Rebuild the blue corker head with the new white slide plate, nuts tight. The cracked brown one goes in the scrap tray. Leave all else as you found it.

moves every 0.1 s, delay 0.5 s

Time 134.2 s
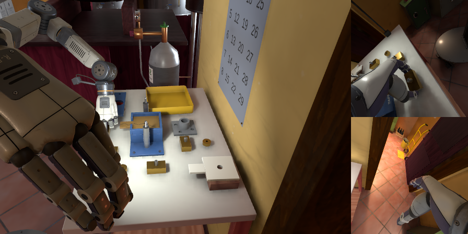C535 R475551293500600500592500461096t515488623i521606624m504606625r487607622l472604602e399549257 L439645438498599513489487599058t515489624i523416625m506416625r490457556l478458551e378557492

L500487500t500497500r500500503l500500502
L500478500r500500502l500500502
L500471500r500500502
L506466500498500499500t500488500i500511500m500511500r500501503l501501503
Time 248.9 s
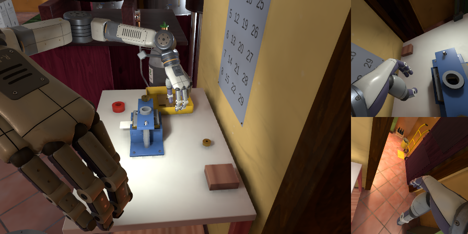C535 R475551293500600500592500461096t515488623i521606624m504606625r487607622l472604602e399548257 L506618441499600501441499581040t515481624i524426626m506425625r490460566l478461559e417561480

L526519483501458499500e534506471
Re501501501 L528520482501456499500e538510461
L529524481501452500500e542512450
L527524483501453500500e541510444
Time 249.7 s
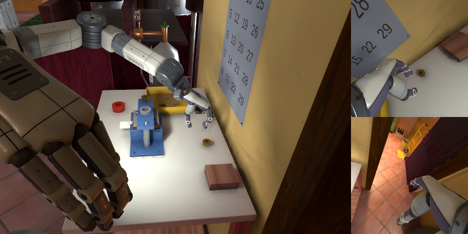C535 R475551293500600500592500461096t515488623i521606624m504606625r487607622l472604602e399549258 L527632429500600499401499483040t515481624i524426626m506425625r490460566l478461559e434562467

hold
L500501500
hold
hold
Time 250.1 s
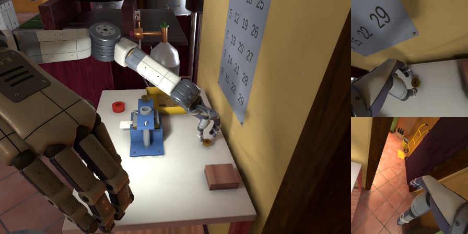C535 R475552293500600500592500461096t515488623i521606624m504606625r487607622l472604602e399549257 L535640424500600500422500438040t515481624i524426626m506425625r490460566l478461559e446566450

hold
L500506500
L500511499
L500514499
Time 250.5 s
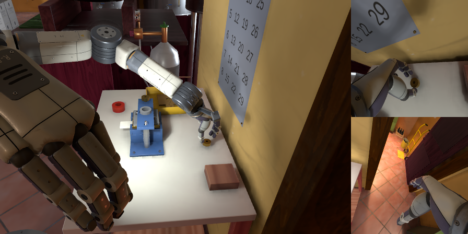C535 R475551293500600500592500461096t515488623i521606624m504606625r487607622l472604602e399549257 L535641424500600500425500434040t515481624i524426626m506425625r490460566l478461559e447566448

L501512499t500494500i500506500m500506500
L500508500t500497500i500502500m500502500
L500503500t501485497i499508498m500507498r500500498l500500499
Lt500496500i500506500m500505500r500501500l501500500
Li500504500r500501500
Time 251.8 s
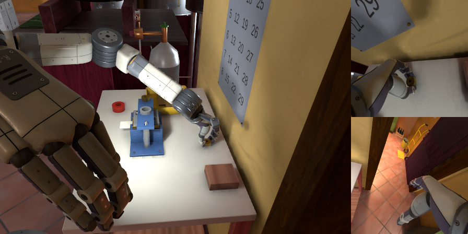C535 R475551293500600500592500461096t515488623i521606624m504606625r487607622l472604602e399549257 L535646424500600500424500435024t516472624i524434625m506432625r490460566l479461559e448569446

L498487500500498500500t503470487i497514495m499516493l500500498
L491477499500493499500t502472489i497513496m499515494r500499497l500500498
L478469498500487499500t502473490i497512496l500499498e495482512
L466465497501481500500t502474490m499514494e495481513
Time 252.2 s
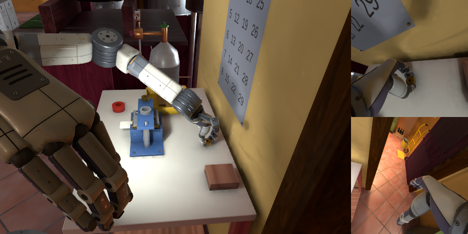C535 R475551293500600500592500461096t515488623i521606624m504606625r487607622l472604602e399549257 L535646424500600500424500435021t516470623i525435625m507432625r490460562l479460556e448569446

L458462497501477500500t502475491r499499499l500499499
L455463496501475501500i498512496m499514495
L454462496501474501500
L453463496501474501500r500498499l500500499
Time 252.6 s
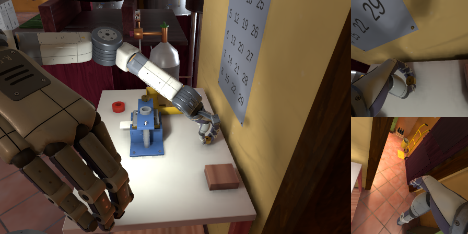C535 R475551293500600500592500461096t515488623i521606624m504606625r487607622l472604602e399549257 L534642424500600500427500432021t516470624i525435625m507432625r490460559l479460553e447567448

L453463496501475501500
L451468496501475501500e495489507
L449476496501475501500e495485506
L448487495500476501500t502475491i498511497m500513495e496480503
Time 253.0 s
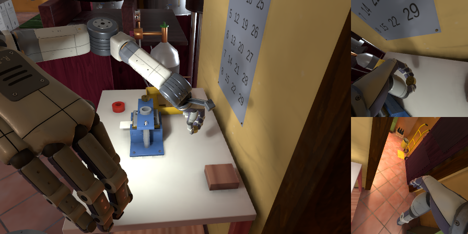C535 R475551293500600500592500461096t515488623i521606624m504606625r487607622l472604602e399549258 L520629422501600501448501414022t516471624i524435625m506433625r490459557l478458552e444561453

L450496496500477502500e496481502
L461504497500482502500t501476491e497485501
L476509499501488502500e500492498
L489510499500493501500e501494497
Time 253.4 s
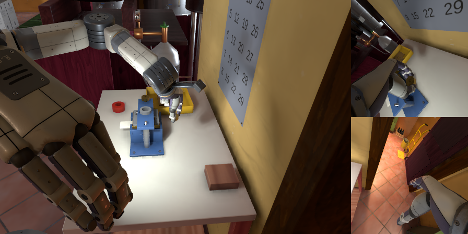C535 R475551293500600500592500461096t515488623i521606624m504606625r487607622l472604602e399549258 L502615420500600502479502402022t516471624i524435625m506433625r490457556l478458551e442557456

L496506499500497501500e501494497
hold
hold
hold
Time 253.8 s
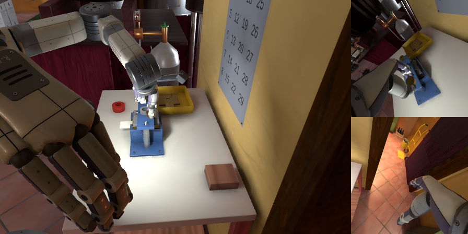C535 R475551293500600500592500461096t515488623i521606624m504606625r487607622l472604602e399549257 L483612418499600502508502400022t516470624i523435625m506433625r490457556l478458551e440550458

hold
hold
hold
L500503501500500499500
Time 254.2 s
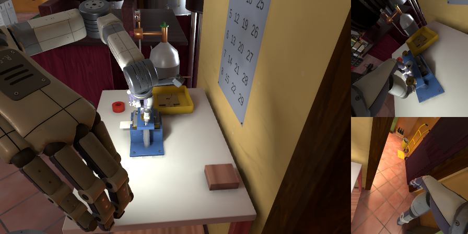C535 R475551293500600500592500461096t515488623i521606624m504606625r487607622l472604602e399549258 L481615418498600503514503401022t516470624i523435625m506433625r490457556l478458551e441548457

L499505502500500498500
L499507502501500498500
L500506501t501477492i499511497
L500507500
L500507500
L500505500
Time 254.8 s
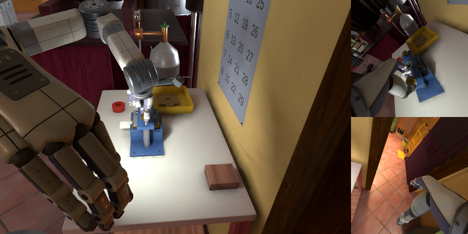C535 R475551293500600500592500461096t515488623i521606624m504606625r487607622l472604602e399549258 L481615418498600502514503401022t516470624i523435625m506433625r490457556l478458551e441548457

hold
Lt501478492i498509497m500512495
hold
hold
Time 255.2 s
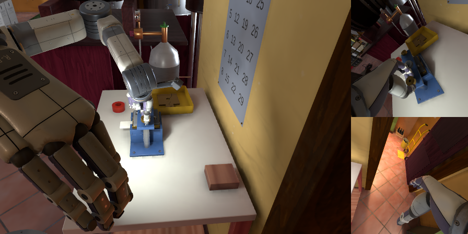C535 R475551293500600500592500461096t515488623i521606624m504606625r487607622l472604602e399549258 L480618419500600503514503401022t516471624i524435625m506433625r490457556l478458551e441549457

L499501500500523500500t501476491i498511496m499513494
L499501500499546500500t501474490m499514494
L498501500499561500500t502473490i499512496e472505535
L498501501500563500500t502471488i499514496m500516494
L498501500500564500500t502469487i498514495m500516493
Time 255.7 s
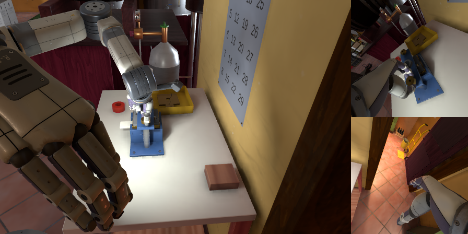C535 R475551293500600500592500461096t515488623i521606624m504606625r487607622l472604602e399549258 L480619418500600503514503401022t515471624i524435625m507433625r490457556l478458551e441550457

L499501501500564500500
L499501501500563499500t501470488i498513496
L499501501500562499500t501471488
L499501502499558499500
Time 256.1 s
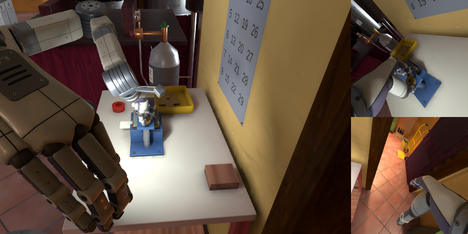C535 R475551293500600500592500461096t515488623i521606624m504606625r487607622l472604602e399549257 L480619418501600502459502409022t516470624i524435625m506433625r490457556l478458551e435551464

L499501502499553500500e458514519
L500501502499549499500t501473489i498512496m499515494
L500501502500546499500
L500501502499544499500
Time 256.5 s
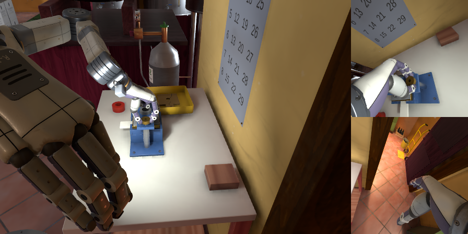C535 R474551293500600500592500461096t515488623i521606624m504606625r487607622l472604602e399549257 L480619418502600501405502469021t516470624i524435625m506433625r490457556l478458551e416559480

L501501502499544500500t501474490
L501501502499544500500
L501501502500545500500
L502501501500548500500
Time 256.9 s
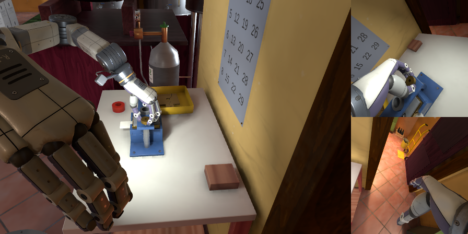C535 R475551293500600500592500461096t515488623i521606624m504606625r487607622l472604602e399549257 L479619419502600499407502537021t516470624i524435625m506433625r490457556l478458551e399566488

L502501501499553500500
L502501501499558500500
L502501501499561500500
L502501500500562500500e552485464
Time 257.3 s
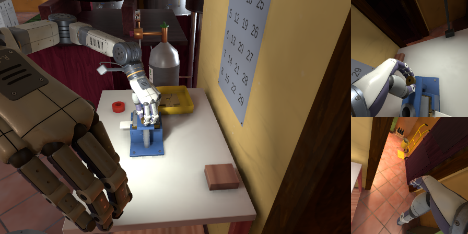C535 R474551293500600500592500461096t515488623i521606624m504606625r487607622l472604602e399549257 L479619419501600498442502581021t516470623i524435625m505433625r490457556l478458551e399565488

L502501500500563501500
L502501500500563501500e548487456
L502501499500563501500
L502500499501563500500e533488460
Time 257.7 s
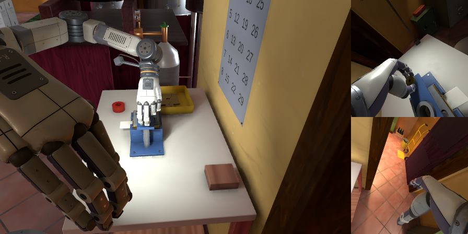C535 R474551293500600500592500461096t515488623i521606624m504606625r487607622l472604602e399549257 L479619419500600498508502600021t516470623i524435625m505433625r490457556l478458551e412561483

L501501499501563500500
L501501499501551500500t500486496i499506498m500508497
L501501499501529501500t500499500i500500501m500501500
L500501500500497500500t500502500i500498500m500498500e500498500
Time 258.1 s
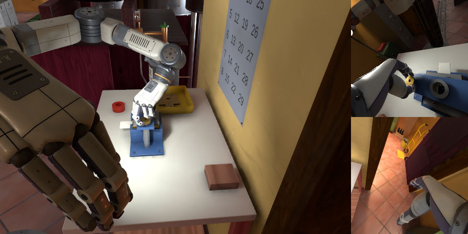C535 R475552293500600500592500461096t515488623i521606624m504606625r487607622l472604602e399548257 L480619420498600498578503562021t516470623i524435625m505433625r490457556l478458551e431557469

L499501500500467498500t499504500i500496500m500496500e489499515
L499501500500447497500t499507500i500494500m500493500r500501502l500501501
L500499500500439498500t499508500i499493500m501493500r500503503l501503503
L500499500500438499500t499505500m501498500r500502506l501502505
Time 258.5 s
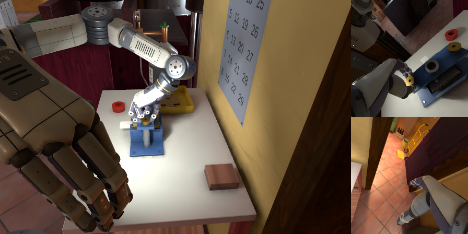C535 R475551293500600500592500461096t515488623i521606624m504606625r487607622l472604602e399549258 L480619419498600501600502494022t516471624i524435625m505433625r490457556l478458551e441553457

L499499499499437500500i499499500m501502500r500501504e462509539
L499499499499437500500r500500503l500500502
L499498499499438499500i500501500r500500502l500499503
L499500500500439499500r500500502
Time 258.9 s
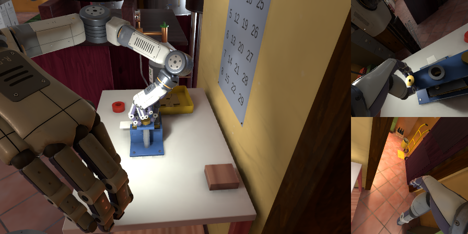C535 R475551293500600500592500461096t515488623i521606624m504606625r487607622l472604602e399549258 L480619419500600501593500537033t516476624i524429625m505427625r490458557l478459551e438554461

L500499500500441499500r500500502
L500499500499444499500r500500502l500500502
L500499499499448499500r500500502e465514515
L500499499499452499500r500500502
